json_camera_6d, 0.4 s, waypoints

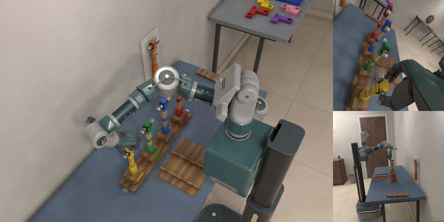R -157 155 1297, 7 65 76, 82 -47 33, 36, tips 15 21 124, 23 72 125, 6 72 125, -10 40 66, -22 39 59. Base. Camera 1304, -4 -67 -74
{"arm": {"position": [-0.157, 0.155, 1.297], "rotation": [-0.573, -0.595, 0.564, 0.817, -0.472, 0.332], "gripper": 0.036, "thumb": [0.015, 0.021, 0.124], "index": [0.023, 0.072, 0.125], "middle": [0.006, 0.072, 0.125], "ring": [-0.010, 0.040, 0.066], "little": [-0.022, 0.039, 0.059]}, "base": [0.000, 0.000, 0.000]}

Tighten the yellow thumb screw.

{"arm": {"position": [-0.157, 0.154, 1.297], "rotation": [-0.994, -0.058, 0.094, 0.105, -0.769, 0.631], "gripper": 0.036, "thumb": [0.015, 0.021, 0.124], "index": [0.023, 0.072, 0.125], "middle": [0.006, 0.072, 0.125], "ring": [-0.010, 0.041, 0.065], "little": [-0.021, 0.040, 0.059]}, "base": [0.000, 0.000, 0.000]}
